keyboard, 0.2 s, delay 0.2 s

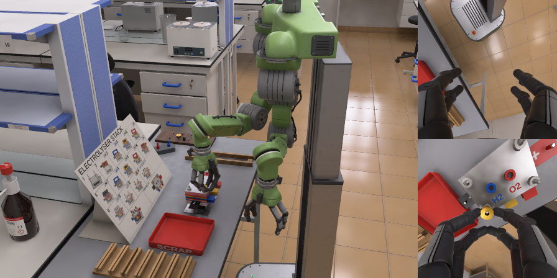R -42 955 1384, 5 100 -5, 74 0 67, 18, tips 18 -17 146, 18 17 146, -18 5 142, -18 -6 142. L 154 946 1161, 0 100 0, 79 0 -62, 93, tips 18 54 147, 18 -54 147, -18 -55 146, -18 55 147. Base. Camera 1076, -2 48 88, 100 4 0

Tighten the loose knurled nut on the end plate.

R> a8 e24 x16 thumb 0 -2 2 index 0 2 2 middle 0 1 1 ring 0 -2 2
